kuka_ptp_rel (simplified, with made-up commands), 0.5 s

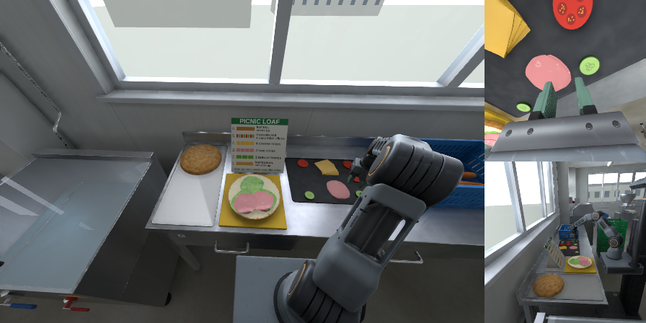R joints 37 35 88 1 57 -13, 470 -305 81, 1 1 -100, -41 -91 -1, 34. Torso joints 519. Base. Camera 21 170 648, 70 3 -72, 4 -100 0

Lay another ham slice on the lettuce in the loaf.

PTP_REL {A1 0.24, A2 2.62, A3 6.12, A4 0.01, A5 -8.86, A6 11.16}
